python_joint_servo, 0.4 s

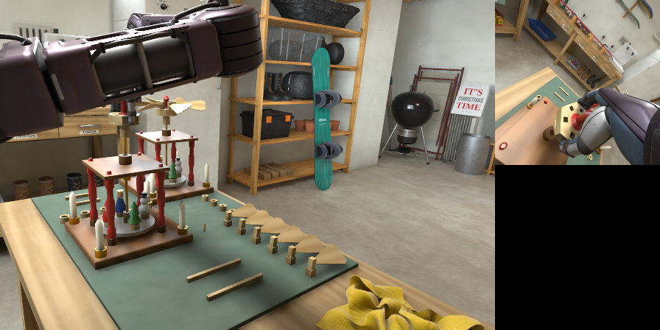R joints 112 48 -98 113 103 -55 5, 460 -60 294, 1 0 -100, 49 87 0, 58, tips 13 5 104, 20 76 105, 5 75 105, -9 35 47, -18 35 43. Torso joints 621. Base. Camera -209 -584 422, 91 32 -26, 34 -94 6
arm.servo_j([1.951, 0.834, -1.703, 1.976, 1.793, -0.965, 0.092])
arm.gripper.move(0.058)
arm.move_thumb(0.013, 0.005, 0.104)
arm.move_index(0.020, 0.076, 0.105)
arm.move_middle(0.005, 0.075, 0.105)
arm.move_ring(-0.009, 0.035, 0.047)
arm.move_little(-0.018, 0.035, 0.043)
torso.move(0.621)
base.move(0.000, 0.000, 0.000)

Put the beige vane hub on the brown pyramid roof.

arm.servo_j([1.932, 0.837, -1.712, 1.989, 1.767, -0.948, 0.103])
arm.gripper.move(0.043)
arm.move_thumb(0.013, 0.018, 0.104)
arm.move_index(0.020, 0.071, 0.106)
arm.move_middle(0.005, 0.068, 0.104)
arm.move_ring(-0.009, 0.036, 0.047)
